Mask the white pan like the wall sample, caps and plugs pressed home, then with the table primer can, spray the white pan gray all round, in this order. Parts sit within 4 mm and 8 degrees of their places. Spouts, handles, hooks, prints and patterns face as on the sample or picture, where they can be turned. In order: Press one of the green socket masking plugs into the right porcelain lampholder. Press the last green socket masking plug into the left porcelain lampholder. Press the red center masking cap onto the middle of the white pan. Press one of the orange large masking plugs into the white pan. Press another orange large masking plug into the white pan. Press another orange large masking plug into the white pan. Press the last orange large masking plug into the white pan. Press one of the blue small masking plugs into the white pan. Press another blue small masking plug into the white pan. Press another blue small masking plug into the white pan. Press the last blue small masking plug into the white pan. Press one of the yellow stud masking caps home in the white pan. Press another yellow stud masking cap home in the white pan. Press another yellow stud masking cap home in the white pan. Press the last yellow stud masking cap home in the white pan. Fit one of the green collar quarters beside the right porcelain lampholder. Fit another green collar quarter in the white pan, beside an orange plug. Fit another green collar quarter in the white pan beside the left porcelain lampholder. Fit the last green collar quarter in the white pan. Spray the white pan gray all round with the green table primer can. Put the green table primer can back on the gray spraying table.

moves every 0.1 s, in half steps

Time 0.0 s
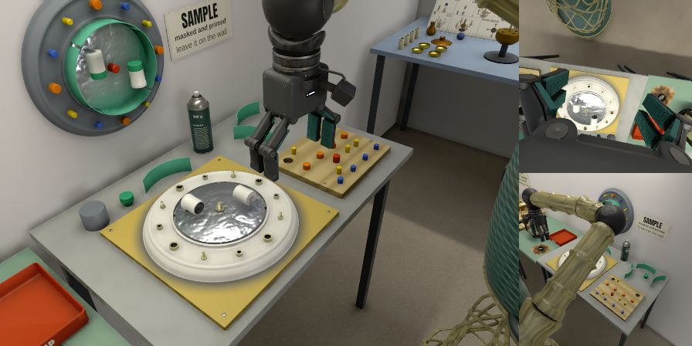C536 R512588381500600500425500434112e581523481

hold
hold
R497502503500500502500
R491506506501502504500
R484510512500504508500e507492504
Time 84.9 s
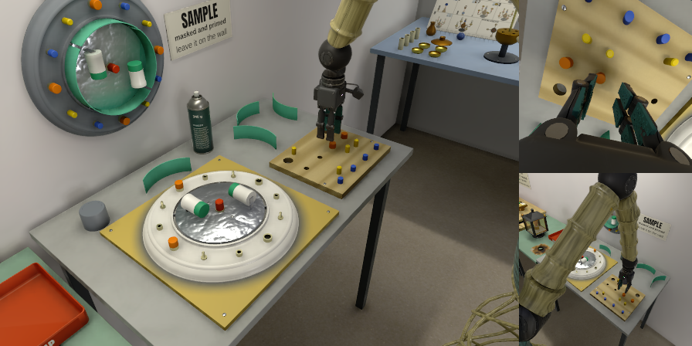C536 R550655515500600500448500415039e587487482

R526532512
hold
R501498498
hold
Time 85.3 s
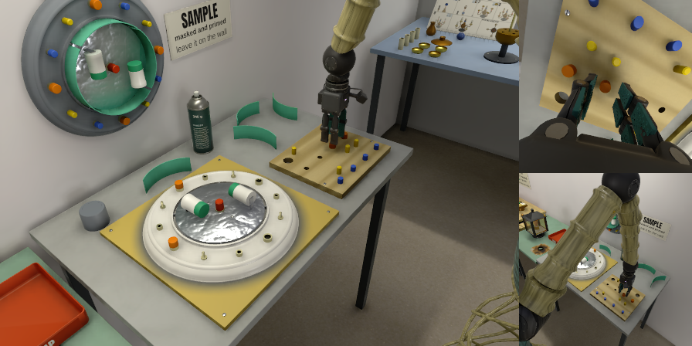C536 R552658515500600500448500415039e586489485

hold
hold
R500516500
R500530500
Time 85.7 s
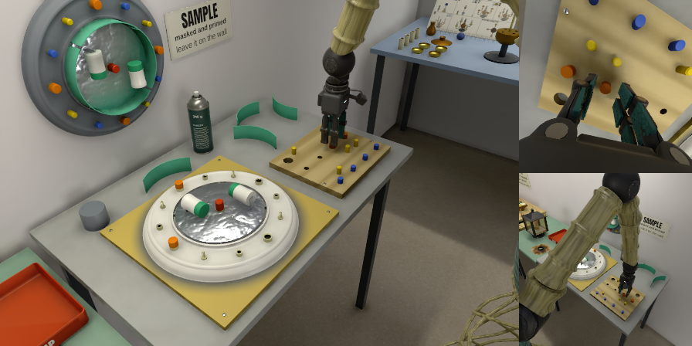C536 R552660516500600500448500415039e585490486

R500532500
R500522500
hold
R501500498
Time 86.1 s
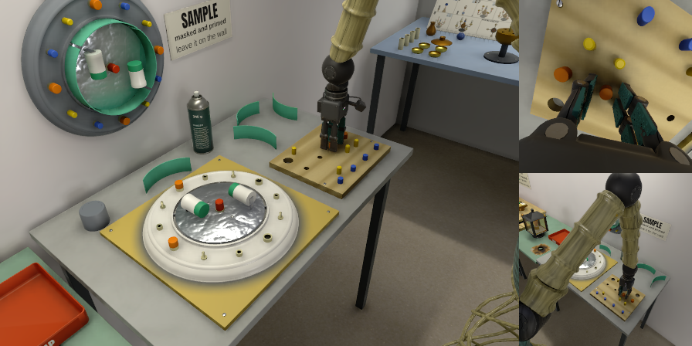C536 R552664516500600500448500415039e583494488

R501498498500500500461
R500500500
hold
hold
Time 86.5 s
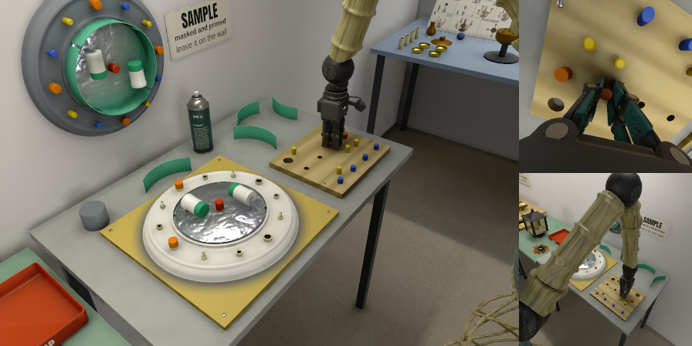C536 R552664516500600500448500415018e583494488

hold
hold
R500484498
R499466494
R490444478
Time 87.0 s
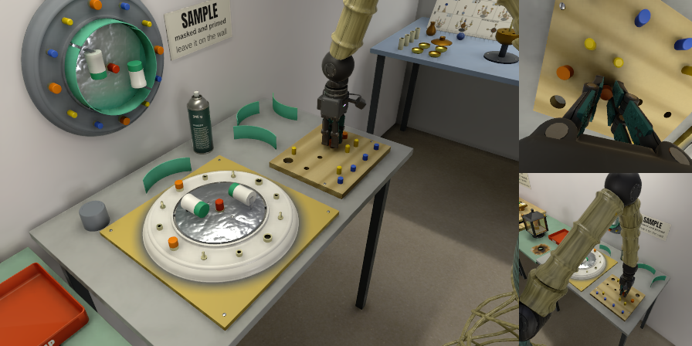C536 R552661516500600500448500415018e585491486

R479432456
R469436435
R462448421
R456466414
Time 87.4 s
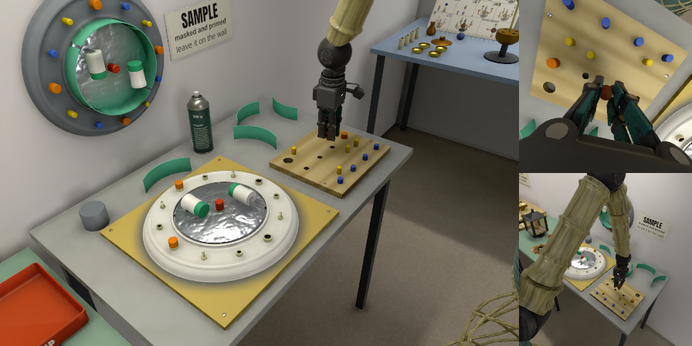C536 R546648503500600501448501415018e585481472

R454478408
R454490406
R453496404
R453500404
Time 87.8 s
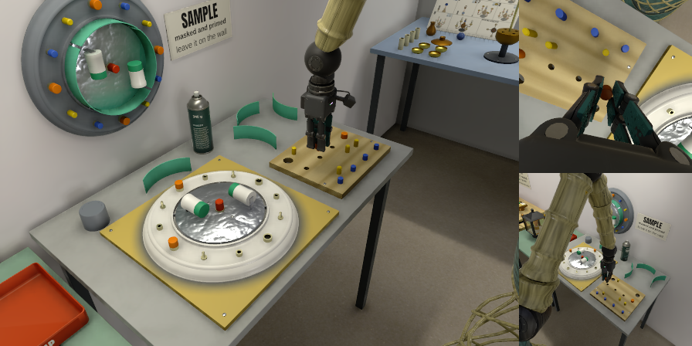C536 R536645482500600501448501415018e577478456

R452500407
R452500407
R451500405
R451498405
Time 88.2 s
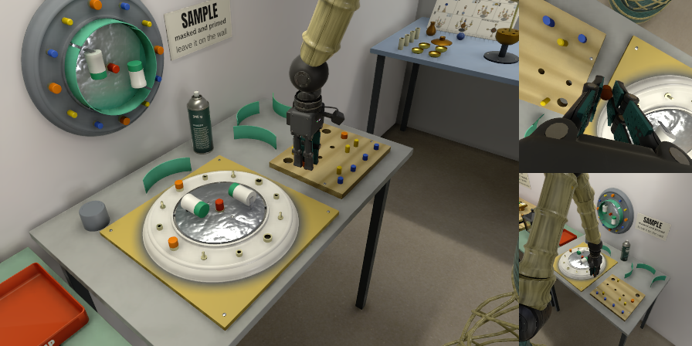C536 R525645462500600501448501415018e570478441

R452498407
R454500406
R454500406
R452500407
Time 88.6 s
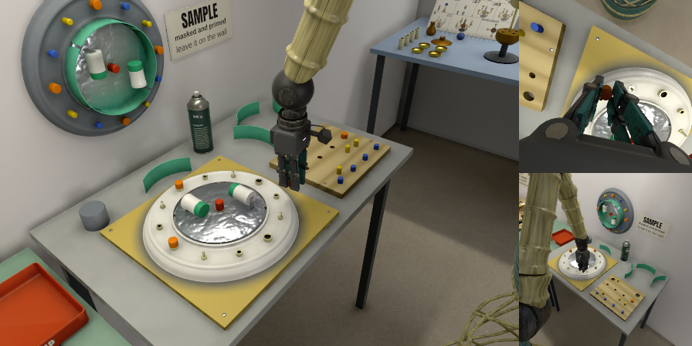C536 R515645441500600500448500415018e564479425

R452504407
R452510407
R453518411
R460526423
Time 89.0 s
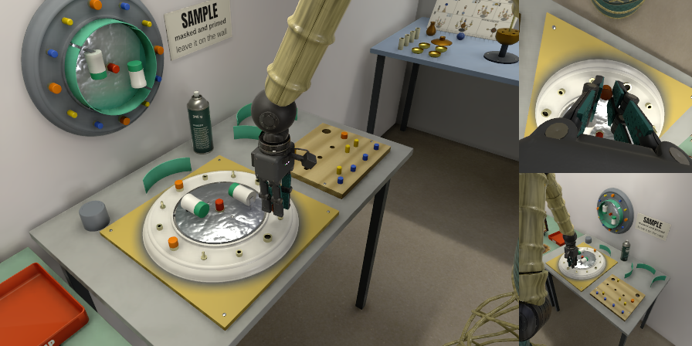C536 R505648421500600500448500415018e559483410

R470528439
R484518467
hold
hold
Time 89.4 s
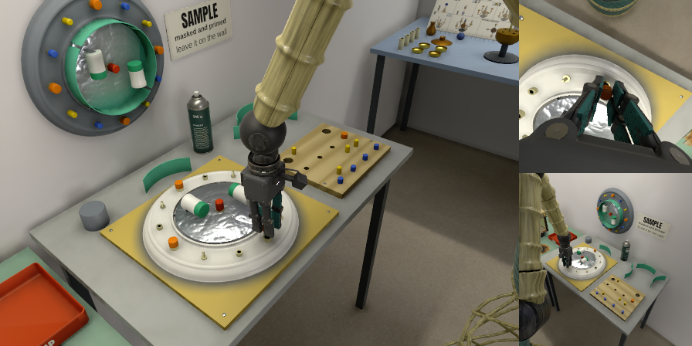C536 R500652412500600500448500415018e555487404

R500500502
hold
hold
R500508498
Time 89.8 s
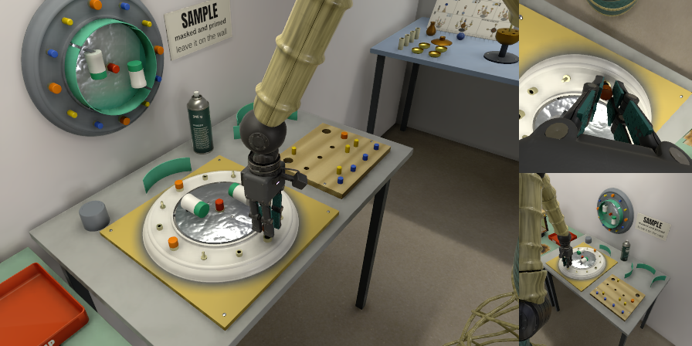C536 R500652412500600500448500415018e555487405

R500516498
R500520498
R500518500
R500518500
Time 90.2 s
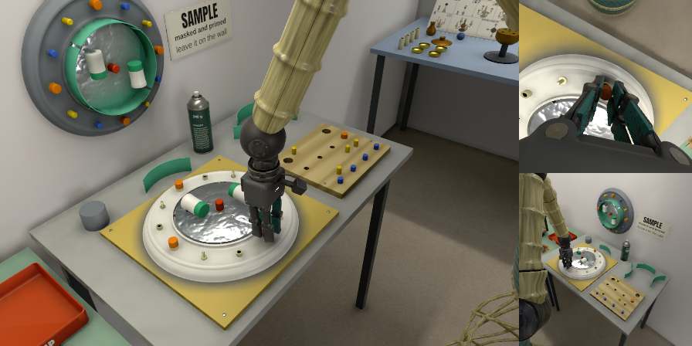C536 R500655412500600500448500415017e553490405

R500518500
R500518498
R500520498
R500522498
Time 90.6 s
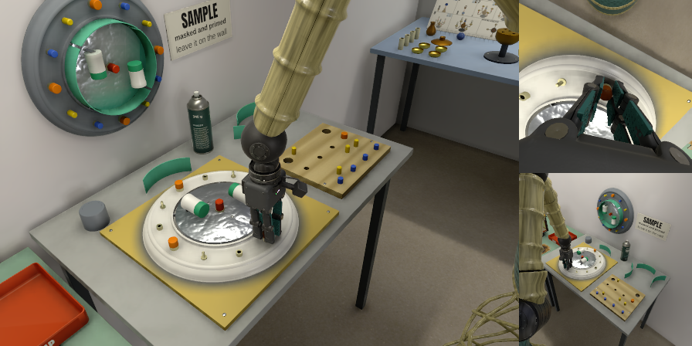C536 R501657412500600500448500415017e551491405

hold
hold
R500512498
R500504498500500500522
R500502498
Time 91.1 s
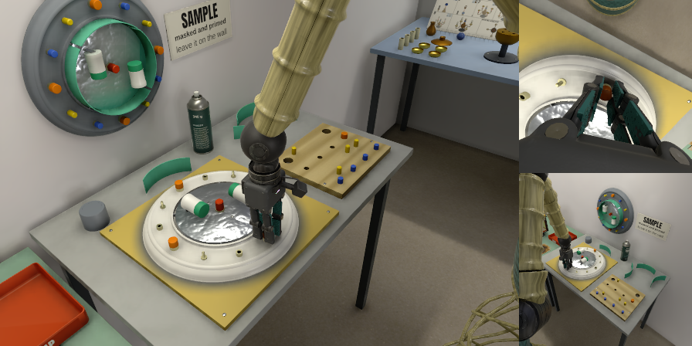C536 R500657412500600500448500414023e552491405

hold
R500498500
hold
hold
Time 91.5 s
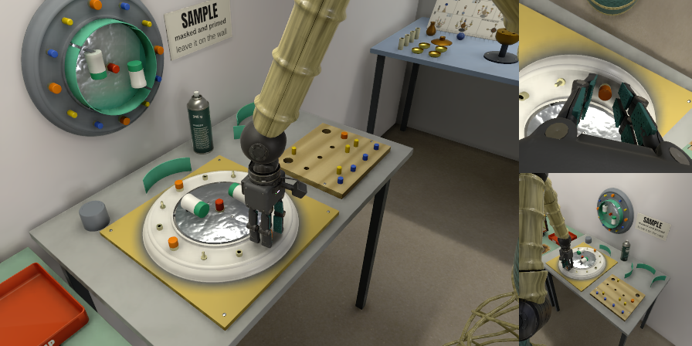C536 R500657412500600500448500414039e551491405

R500500500
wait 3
R500478500
R503458505
R518452531
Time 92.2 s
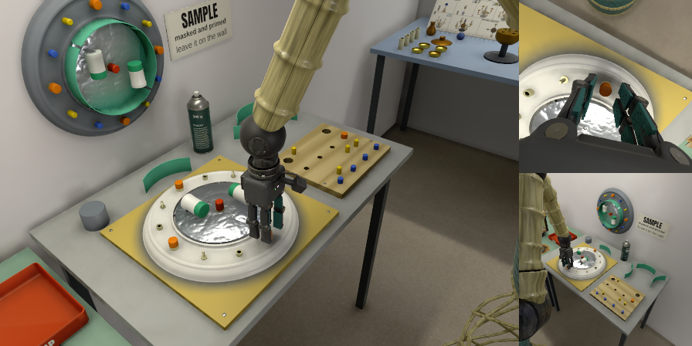C536 R501653413500600500448500414039e554488405

R533460560
R545472581
R549482591
R552490594
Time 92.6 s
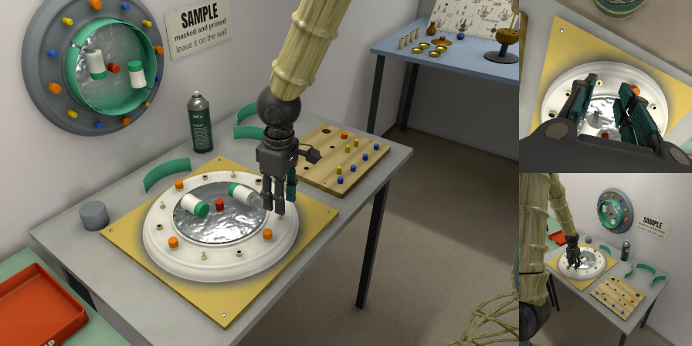C536 R509646429500600499448499414039e562481417

R552494594
R550498595
R551500597
R552500594
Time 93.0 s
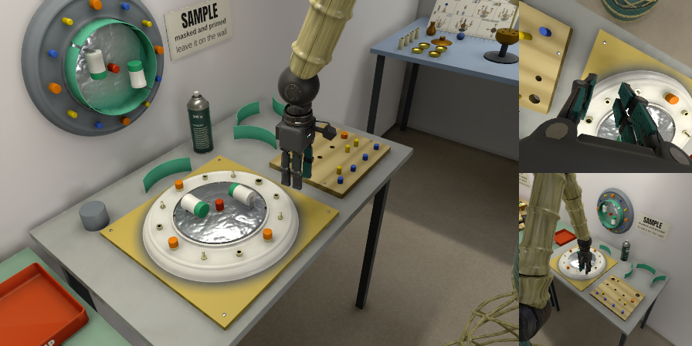C536 R520645450500600499448499414039e568478434

R552500594
R551500597
R551500597
R552500594
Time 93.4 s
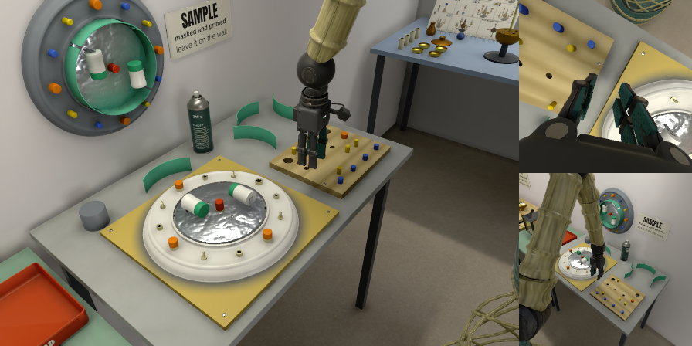C536 R532645471500600499448499415039e575477450

R552500594
R550498595
R550498595
R550500595
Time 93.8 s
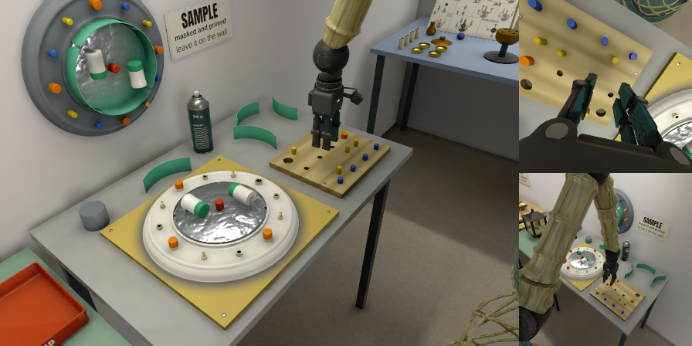C536 R543645492500600499448499415039e584478465

R549500595
R549504595
R550512595
R548526591
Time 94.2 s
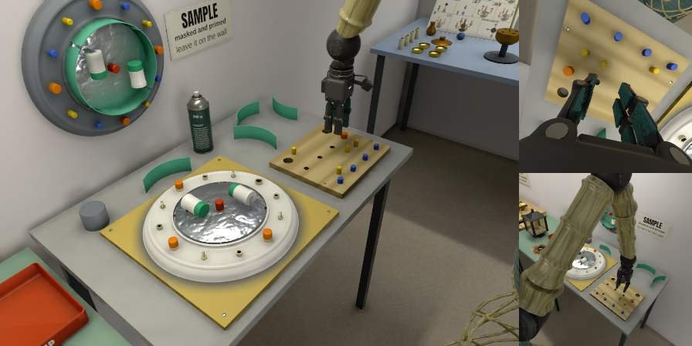C536 R553646510500600500448500415039e594481479

R544540586
R536550569
R527550551
R515532525
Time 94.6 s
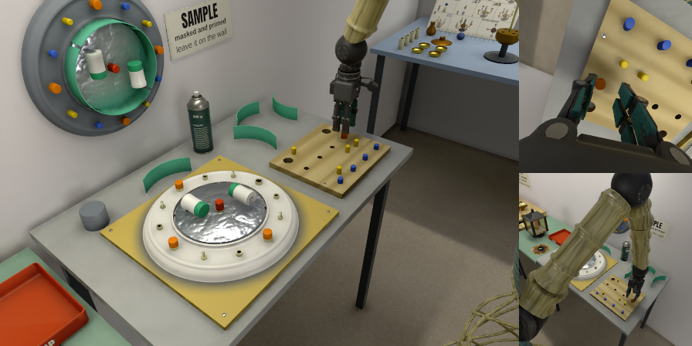C536 R563657528500600500448500415039e597489493

hold
hold
R499496496500500500500
hold
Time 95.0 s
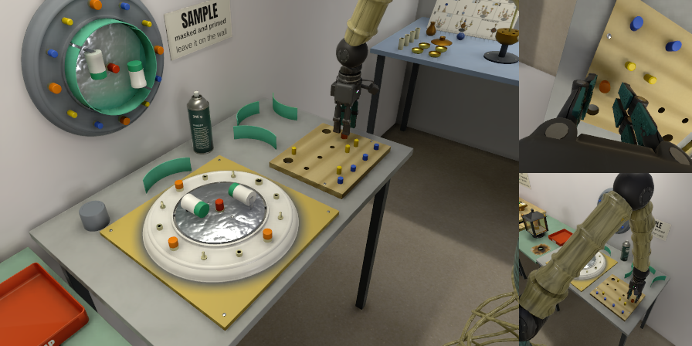C536 R563658529500600500448500415039e596490494

hold
R500516500
R502530500
R502532500
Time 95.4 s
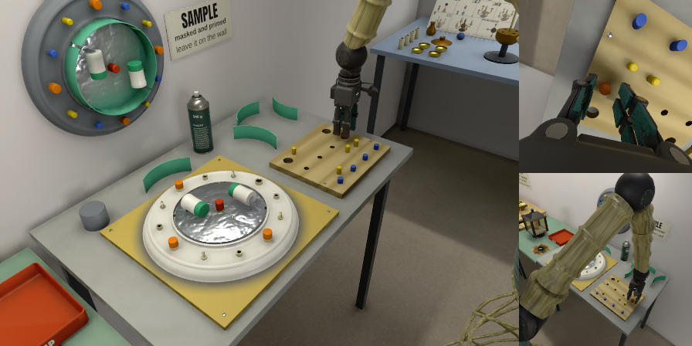C536 R563661529500600500448500415039e595493496

R500522500
R500510498
hold
hold
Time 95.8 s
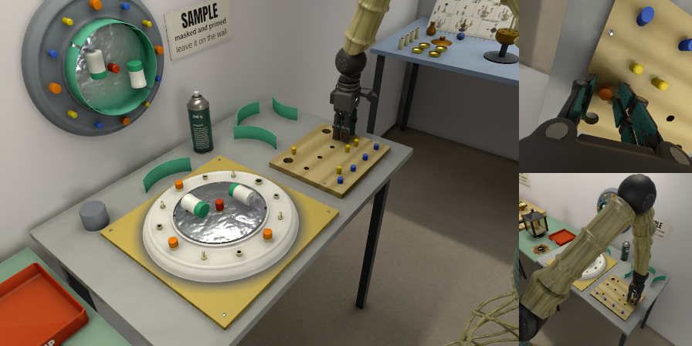C536 R563665529500600500448500415039e593495497

R500498500500500500461
hold
hold
hold
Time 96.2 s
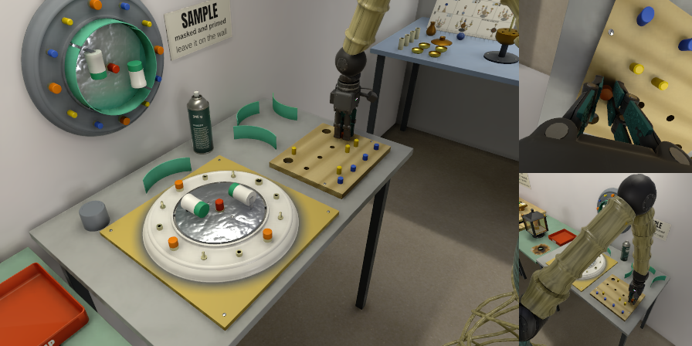C536 R563665529500600500448500415018e594495497

hold
hold
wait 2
R500484498
R497466497
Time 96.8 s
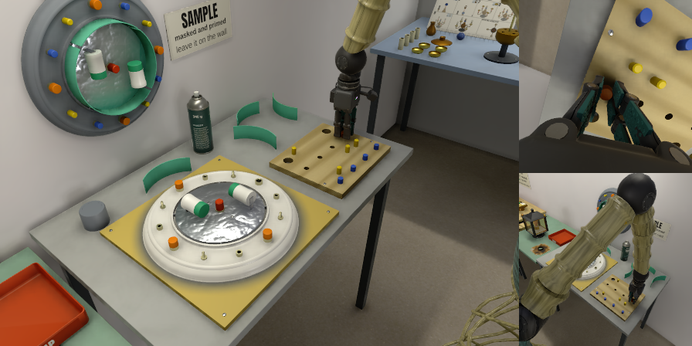C536 R563662529500600500448500415018e594494497

R481450480
R461442460
R442448442
R432460435
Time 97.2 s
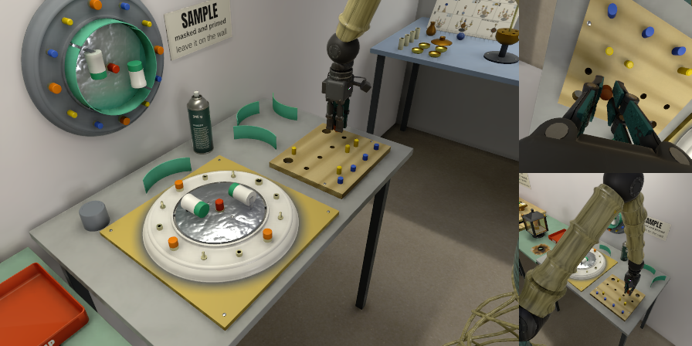C536 R553651520500600500448500415018e593486486

R429476429
R427488430
R424494428
R426498426
